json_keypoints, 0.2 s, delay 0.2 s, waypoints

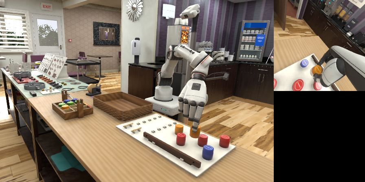R 611 595 913, -1 0 -100, 93 36 -1, 20, tips 22 38 176, 22 96 178, 9 64 89, -15 61 79, -31 59 72. Base. Camera 1314 938 1248, -68 -69 -25, -72 70 3
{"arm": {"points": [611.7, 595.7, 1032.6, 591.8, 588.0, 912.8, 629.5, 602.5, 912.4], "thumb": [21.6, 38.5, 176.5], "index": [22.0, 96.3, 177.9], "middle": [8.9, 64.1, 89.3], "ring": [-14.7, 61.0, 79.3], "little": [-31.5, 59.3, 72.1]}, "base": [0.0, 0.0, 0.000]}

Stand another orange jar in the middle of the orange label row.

{"arm": {"points": [617.2, 578.0, 1061.0, 604.3, 571.5, 941.2, 627.9, 580.6, 940.8], "thumb": [22.6, 52.3, 173.5], "index": [23.9, 82.2, 174.8], "middle": [8.9, 64.2, 89.3], "ring": [-15.0, 61.5, 79.1], "little": [-30.3, 59.2, 72.6]}, "base": [0.4, -0.2, 0.000]}
